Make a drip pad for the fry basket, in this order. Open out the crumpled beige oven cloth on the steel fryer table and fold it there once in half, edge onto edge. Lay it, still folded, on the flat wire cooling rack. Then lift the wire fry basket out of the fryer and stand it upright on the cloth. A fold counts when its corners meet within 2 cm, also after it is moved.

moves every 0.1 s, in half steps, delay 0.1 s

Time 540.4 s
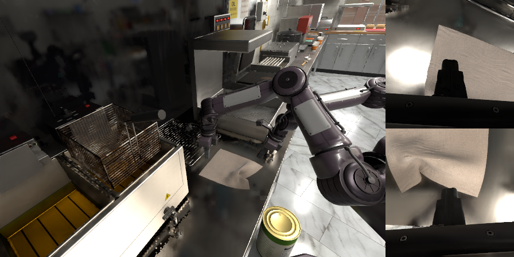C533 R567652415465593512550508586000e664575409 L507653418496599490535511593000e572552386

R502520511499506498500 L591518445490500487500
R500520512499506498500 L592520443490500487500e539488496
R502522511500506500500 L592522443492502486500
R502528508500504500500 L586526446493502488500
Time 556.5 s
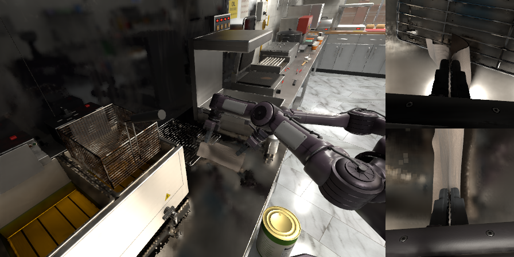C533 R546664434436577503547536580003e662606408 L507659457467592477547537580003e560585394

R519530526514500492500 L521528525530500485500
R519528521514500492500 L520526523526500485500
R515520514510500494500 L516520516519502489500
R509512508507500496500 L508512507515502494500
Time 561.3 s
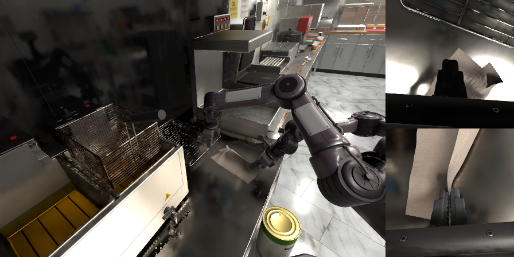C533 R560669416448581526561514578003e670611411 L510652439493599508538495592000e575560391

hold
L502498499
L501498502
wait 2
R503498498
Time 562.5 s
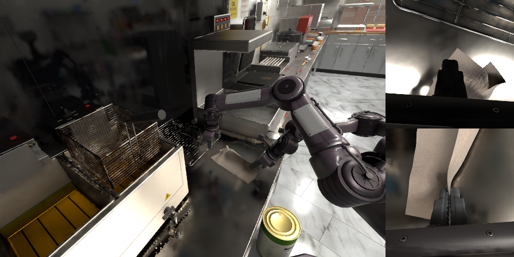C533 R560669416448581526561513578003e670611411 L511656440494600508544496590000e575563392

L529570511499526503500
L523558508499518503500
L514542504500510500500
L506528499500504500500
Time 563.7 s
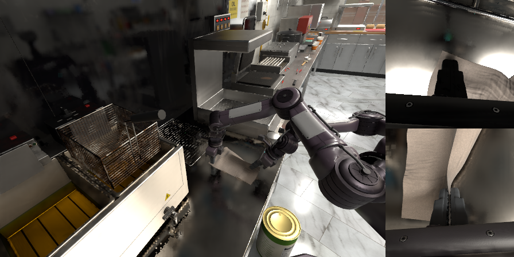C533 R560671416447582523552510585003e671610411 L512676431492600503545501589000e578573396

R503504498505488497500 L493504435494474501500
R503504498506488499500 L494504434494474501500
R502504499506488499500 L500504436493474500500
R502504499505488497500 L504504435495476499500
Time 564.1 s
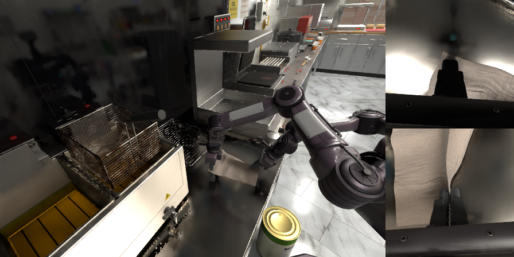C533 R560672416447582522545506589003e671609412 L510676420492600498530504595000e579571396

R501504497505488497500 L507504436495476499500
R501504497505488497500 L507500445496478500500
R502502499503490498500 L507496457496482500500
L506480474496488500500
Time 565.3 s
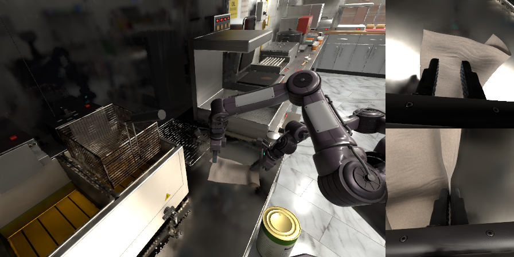C533 R560673416446582520534500594003e671608412 L515654419494600496519505598036e584558390

L519486545506520499500
L511490524504512500500
hold
L503498501502500499500
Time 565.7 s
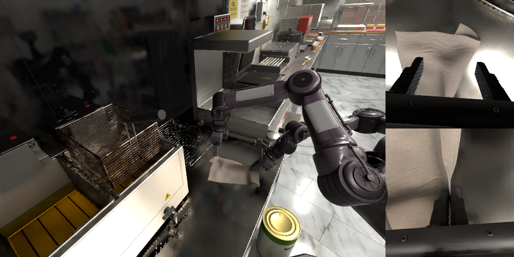C533 R560673416446582520534500594003e671608412 L519651430495600501533501594070e584557390

hold
hold
L498508485500498500491
L493522472499496498482
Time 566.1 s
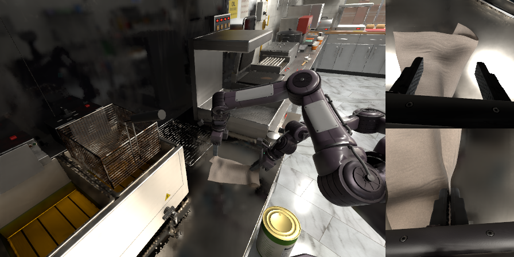C533 R560673416446582520534500594003e671608412 L519651430495600502534500594070e584557390

L485542453498492497500
L478556441499488494500
L479560440499488494500
L483556450498490497500
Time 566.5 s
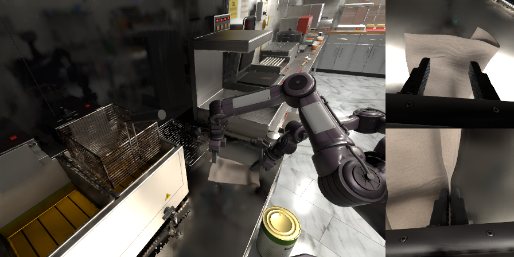C533 R560673416446582520534500594003e671608412 L515660422498600501528500596052e581561392

L491544468499494498500
L497536483
L502532492
L503528498501500502484
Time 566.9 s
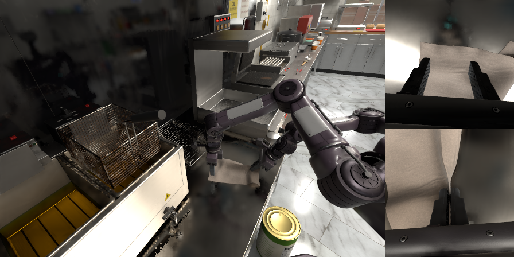C533 R560673416446582520534500594003e672608412 L512671414501600500523500597052e576566393

L502522499
L502516499500500500469
L502510499
hold
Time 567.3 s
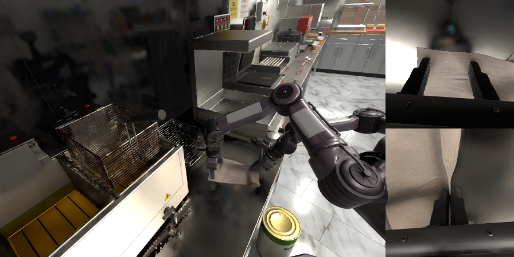C533 R560673416446582520534500594003e672608412 L512676414500600500523500597046e575569394

L503504498500500500490
L502504499500500500490
L502504499500500500490
L502504499500500500490
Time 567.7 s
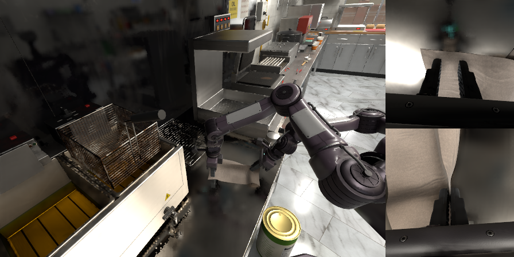C533 R560673416446582520534500594003e671608412 L512676414500600500523500597022e575569394

hold
L503504498500500500493
L503504498500498500493
hold
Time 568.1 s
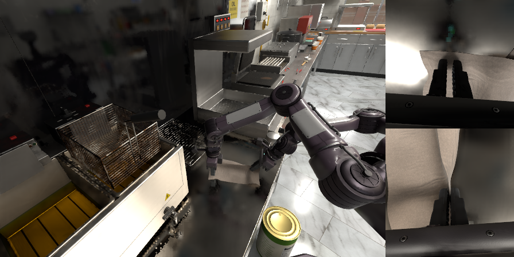C533 R560673416446582520534500594003e671608412 L512676414500600500523500597005e575569394

hold
hold
hold
hold
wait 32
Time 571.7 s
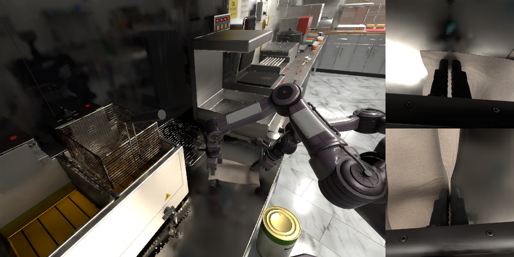C533 R560673416446582520534500594003e671608412 L512676414500600500522500597005e575569394

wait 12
L503502498
L503500498
L503498498
L502496496500502500495
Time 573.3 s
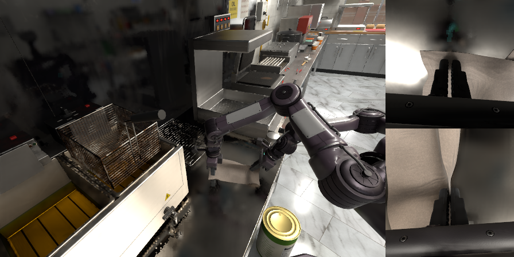C533 R560673416446582520534500594003e671608412 L512676414500600500522500597004e575569394

hold
L502496499500500500500
hold
hold
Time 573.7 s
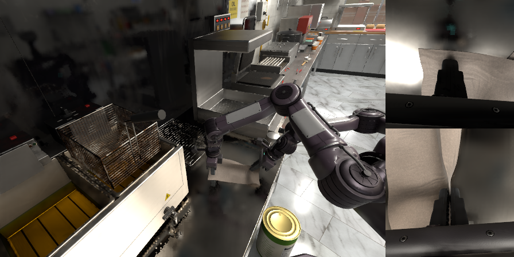C533 R560673416446582520534500594003e672608412 L512676414500600500523500597000e575569394

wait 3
L503494498
L503488498501500502534
L504484500
L506484503500500504540
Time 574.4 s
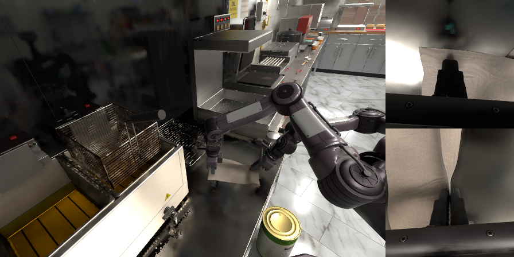C533 R560673416446582520534500594003e672608412 L512675414500600500523500597000e576568394

L507488505502500508540
L508492507502500508540
L508494507502500508540
L507494505502500508540
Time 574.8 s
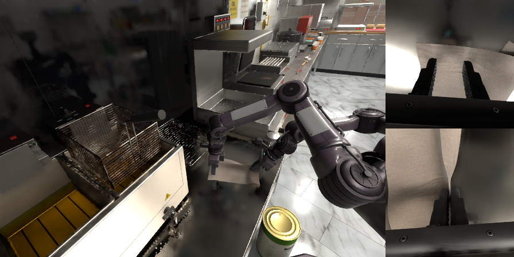C533 R560673416446582520534500594003e672608412 L513673416495600501523500597042e580567394

L508498502502500508527
L505502501501500506510
L505510501
L503514501500500500483
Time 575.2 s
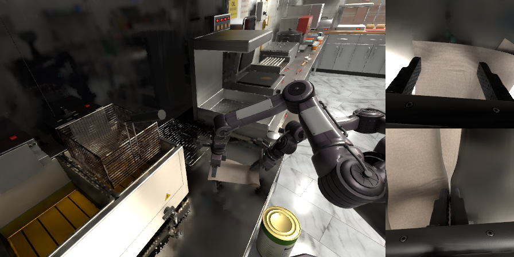C533 R560673416446582520534500594003e671608412 L514673417490599503523500597076e585567395

L502516499
L501514497500500500482
L501510497
L502504499500500500490
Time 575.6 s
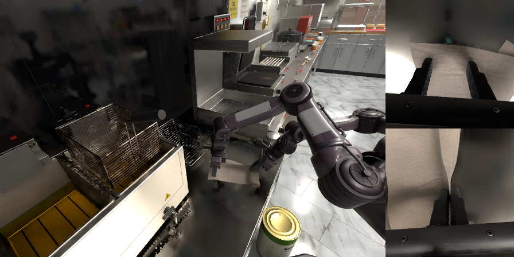C533 R560673416446582520534500594003e671608412 L514676417490599502523500597045e584569395

L500504500500500500490
L500504500500500500490
L499504498501500502490
L499504498501500502490
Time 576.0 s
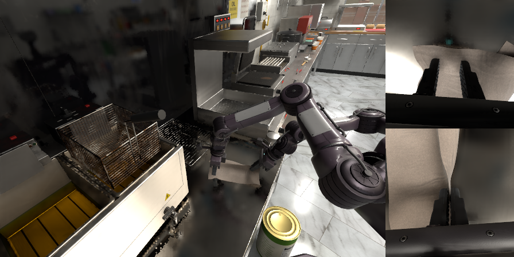C533 R560673416446582520534500594003e671608412 L514676417490599502523500597026e584570395

L500504500500500500490
L500504500500500500491
L500504500500500500491
L500504500500500500495
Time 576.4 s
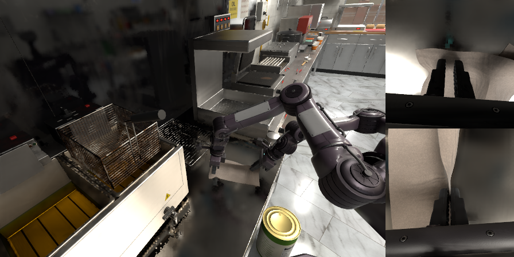C533 R560673416446582520534500594003e671608412 L513676417489599502523500597008e583570395

hold
R502498499
hold
L502502499
L502500499
L503498498
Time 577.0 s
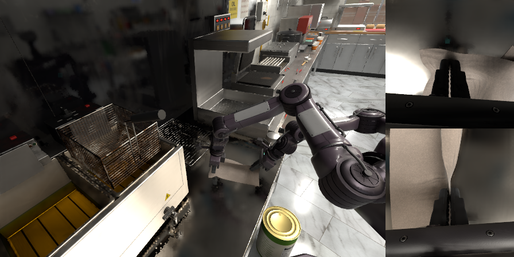C533 R560673416446582520534500594003e671608412 L513676417490599502523500597003e583570395

L502496496500500500495
hold
hold
L503496498
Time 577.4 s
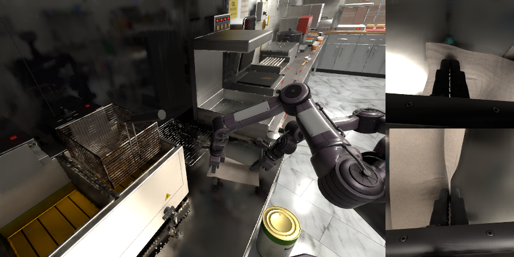C533 R560673416446582520534500594003e671608412 L513676417490599502523500597001e583570395

hold
hold
L502498499
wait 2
L502484503
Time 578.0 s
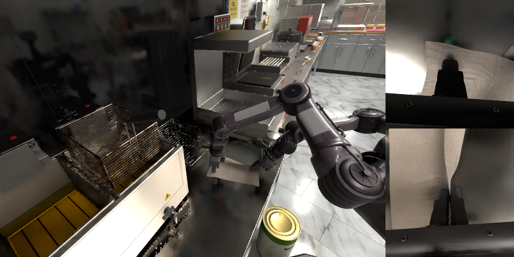C533 R560673416446582520534500594003e671608412 L513676417490599502523500597000e583570395

L500470512500502500500
L500464528500510500500
L500464544501518497500
L497474559500524496500
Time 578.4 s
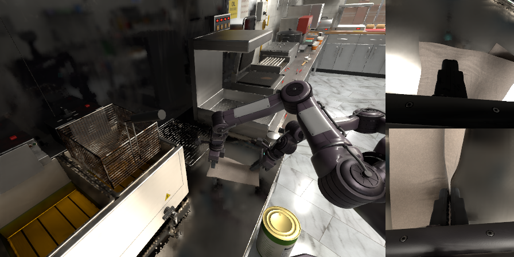C533 R560673416446582520534500594003e672608412 L513670422490600503528500596000e583568395

L496490565500528496500
L496508560501524497500
L498518552501516497500
L500526537502508499500
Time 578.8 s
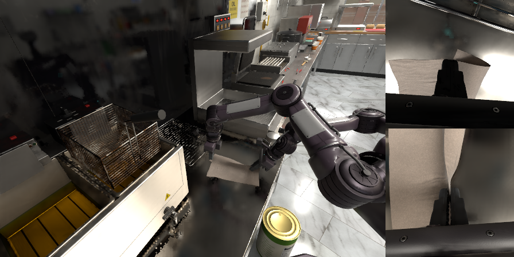C533 R560673416446582520534500594003e671608412 L511670436494600504545500589000e576570395

L500530521
L501526509
L502518503500502500500
L507510508500504500500
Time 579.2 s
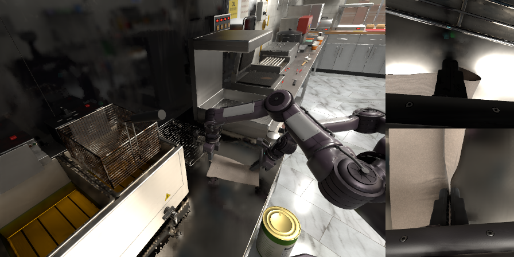C533 R560673416446582520534500594003e672608412 L511676441494600504547499588000e571576396

L512504514501506502500
L518504524501508502500
L521504532501512502500
L521504536503514501500
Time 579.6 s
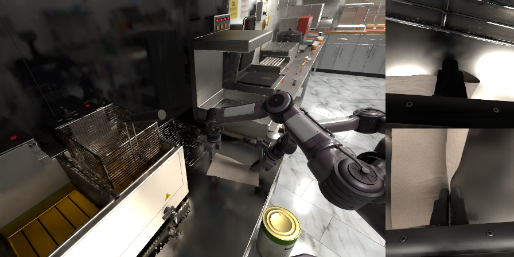C533 R560673416446582520534500594003e672608412 L513676445494600505551499586000e572577396

L523504535504512502500
L522502534502512503500
L520500530501510502500
R502494499500502500500 L514490520501508502500e494514501
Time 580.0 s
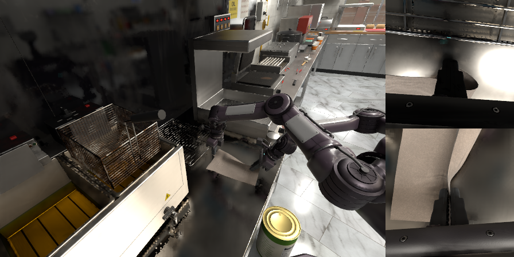C533 R560673416446582520534500594003e671608412 L517676453493600507560499580000e572579396

R502490499 L505472509e496506500
R502482496500504500500 L501442495
R502476496500508500500 L500420479502500499540
R502474496501508502500 L500420461501494502540
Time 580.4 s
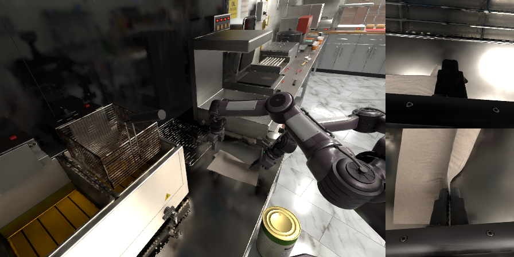C533 R560671416447582521537500593003e671607412 L517668454492599507562499579000e573578396

R502478499500506500500 L502432448501486502540
R500482500500506500500 L507448440499480503540
R500486500 L509464439500476504540
R500490500500502500500 L509478451500478504540
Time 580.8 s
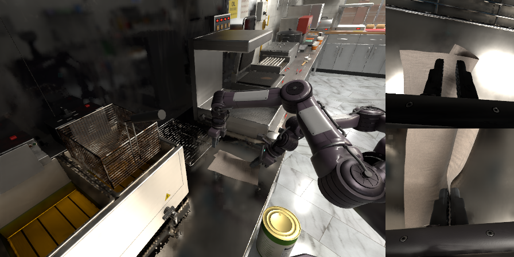C533 R560666416448582524541500591003e670605412 L518655443490599507552499585023e582567394

R500492500500502500500 L506484466499484503540
L504492484498492501535
L503498494500498500500
hold
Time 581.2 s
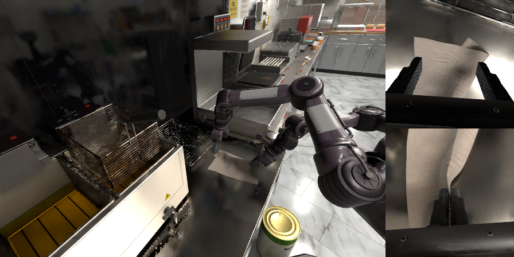C533 R559665416448582524542500591003e669605412 L519652437488599506543500590079e589564393

hold
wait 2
L503504501499494498488
L502512503498488497477
L501524509499478494500
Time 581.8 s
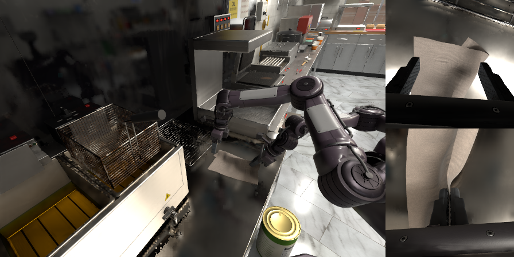C533 R559665416448582524542500591003e669605412 L519653437488599506542500591080e589564393

L500534512499470491465
L501540513498468489500
L501540513497466490471
L501540513498468492500
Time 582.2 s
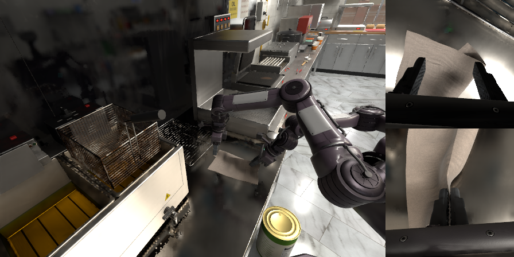C533 R559665417448582524542500591003e669605412 L518660440494600502523499597057e580566394

L503540512499472491500
L504540507500482493500e465536504
L503540501499490498500e479540508
L503536498500496500500
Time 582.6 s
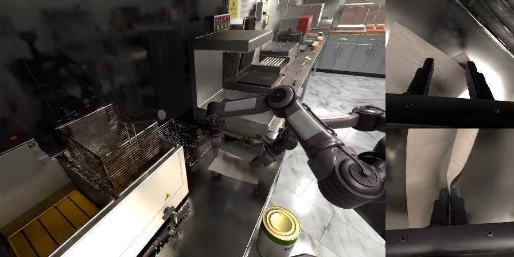C533 R559665416448582524542500591003e669605412 L518669443500600500502500600043e572572395

L503528498502500499503
L503520498
L503512498500500500514
L502504496500504500500
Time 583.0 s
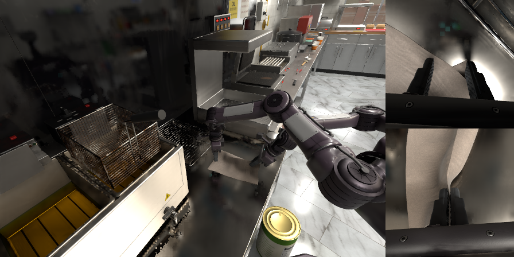C533 R559665416448582524542500591003e669605412 L518676443500600500501500600043e571576395

L502504496500510500525
L502504496500514500500
L505504497500518500512
L507504496500520500500
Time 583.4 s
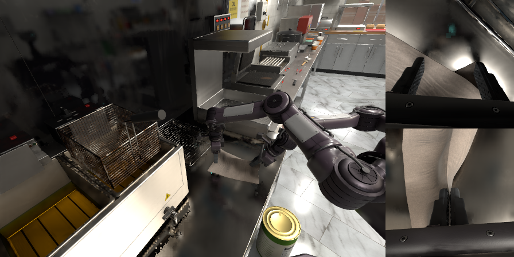C533 R559665416448582524542500591003e669605412 L518676443500600500507500600068e570577396

L506504494500520500511
L504504495500518500500
L504504495500516500512
L506504494500514500500
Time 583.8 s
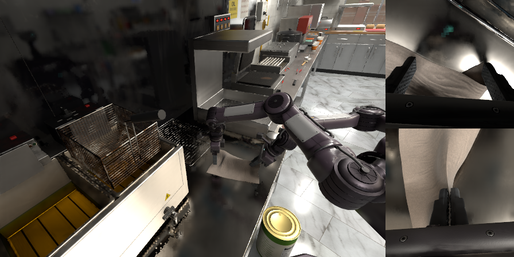C533 R559665416448582524542500591003e669605412 L519676443500600500521500598090e571578396

L508504493500512500509
L508504493500510500500
L506504494500508500500
L506504494500506500500
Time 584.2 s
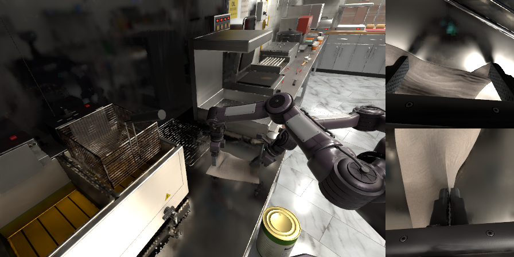C533 R559665416448582524542500591003e669605412 L519676443500600500529500596110e573578396

L506504494500506500500
hold
hold
L502500496
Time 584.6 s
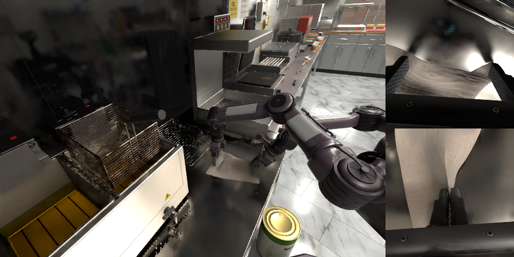C533 R559665416448582524542500591003e669605412 L520676443500600500533500595110e574578397

L502494496
L502478496
L502458496501502502490
L501442495502504503481
L499434494504508507470
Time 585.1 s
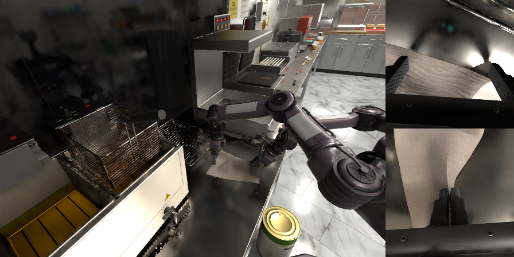C533 R559666417448582524542500591003e669605412 L520672442500600500533500594110e575576396

L492428491504514511500
L489428488506518515500
L489442488505516513500
L492460491503512510500
